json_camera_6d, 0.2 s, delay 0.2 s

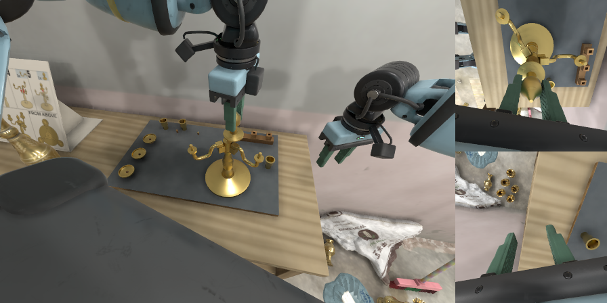R 274 22 458, 0 65 76, -97 17 -15, 45. L 14 -67 370, 0 65 76, 41 -70 59, 27. Base. Head 26 50. Camera 492, 0 -65 -76
{"right": {"position": [0.274, 0.022, 0.458], "rotation": [0.227, 0.738, -0.635, -0.974, 0.171, -0.150], "gripper": 0.045}, "left": {"position": [0.014, -0.067, 0.370], "rotation": [-0.912, -0.313, 0.265, 0.410, -0.696, 0.589], "gripper": 0.027}, "base": [0.000, 0.000, 0.000], "head": [0.449, 0.869]}

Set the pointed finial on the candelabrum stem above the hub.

{"right": {"position": [0.273, 0.022, 0.458], "rotation": [0.228, 0.738, -0.635, -0.974, 0.171, -0.150], "gripper": 0.045}, "left": {"position": [0.002, -0.064, 0.383], "rotation": [-0.911, -0.315, 0.265, 0.412, -0.695, 0.589], "gripper": 0.015}, "base": [0.000, 0.000, 0.000], "head": [0.448, 0.869]}
